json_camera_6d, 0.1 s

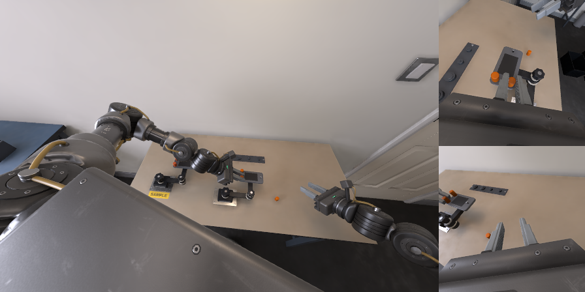R 370 175 614, -34 -23 91, 91 -33 25, 34. L 99 139 657, 78 40 48, -2 78 -62, 15. Head 25 52. Camera 701, 0 -62 -78
{"right": {"position": [0.370, 0.175, 0.614], "rotation": [-0.248, -0.915, -0.319, 0.908, -0.335, 0.254], "gripper": 0.034}, "left": {"position": [0.099, 0.139, 0.657], "rotation": [0.625, -0.478, -0.617, -0.016, 0.783, -0.622], "gripper": 0.015}, "head": [0.440, 0.900]}

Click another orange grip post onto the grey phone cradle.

{"right": {"position": [0.370, 0.174, 0.615], "rotation": [-0.248, -0.915, -0.318, 0.908, -0.334, 0.255], "gripper": 0.034}, "left": {"position": [0.098, 0.140, 0.658], "rotation": [0.636, -0.472, -0.610, -0.016, 0.783, -0.622], "gripper": 0.007}, "head": [0.440, 0.900]}
